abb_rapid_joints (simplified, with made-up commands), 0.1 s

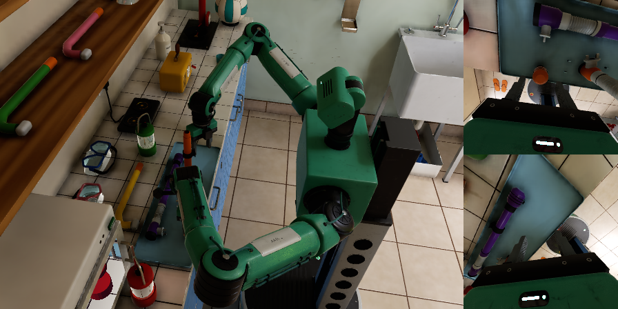R joints 123 37 -118 115 -69 73 -68, 508 -147 997, 1 1 -100, -69 -73 -2, 59. L joints 115 45 -112 120 104 -78 -111, 489 184 972, 0 0 -100, -2 -100 0, 64. Torso joints 572. Camera 304 950 2022, 6 -72 -69, -99 -12 5
T_ROB_R: MoveAbsJ [122.8,36.7,-117.9,114.8,-69.3,72.8,-67.7], v10, fine, tool0;
T_ROB_R: g_MoveTo 59.3;
T_ROB_L: MoveAbsJ [115.4,44.9,-112.3,119.7,103.6,-77.9,-111.0], v10, fine, tool0;
T_ROB_L: g_MoveTo 63.6;
Set_torso [572.0];

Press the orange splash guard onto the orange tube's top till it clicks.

T_ROB_L: MoveAbsJ [115.1,44.9,-112.4,119.7,103.2,-77.6,-110.9], v20, fine, tool0;
